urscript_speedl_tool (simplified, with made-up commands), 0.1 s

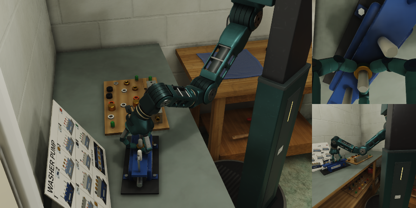R -69 857 944, 0 100 0, 100 0 -1, 26, tips 0 -22 136, 17 10 136, -19 11 137. Base. Camera 934, -1 57 82, 100 2 0

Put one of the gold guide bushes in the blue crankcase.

speedl(in_tool([0.000, -0.002, -0.062, 0.00, 0.00, 0.00]), a=5)
rq_move(206)
set_thumb([0.000, -0.011, 0.001])
set_index([0.017, 0.017, 0.006])
set_middle([0.000, 0.000, 0.000])
set_base([0.000, 0.000, 0.00])
